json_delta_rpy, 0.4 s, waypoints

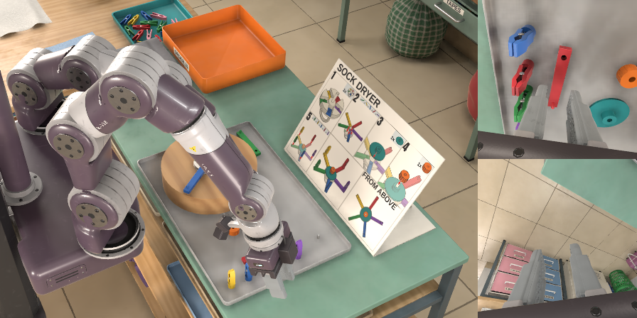R 297 -435 1151, 20 -21 -96, 78 63 2, 33. L 412 -176 919, 22 0 -98, 4 100 1, 27. Base. Camera -159 -1072 2247, 35 62 -71, 87 -49 1

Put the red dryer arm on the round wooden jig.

{"right": {"position": {"x": -0.1, "y": 0.2, "z": 0.0}}, "left": {"position": {"x": -0.2, "y": 0.8, "z": -37.7}, "rotation": {"roll": -0.2, "pitch": -0.1, "yaw": 0.0}}, "base": {"forward": -0.1, "left": -0.1, "turn_left": 0.0}}
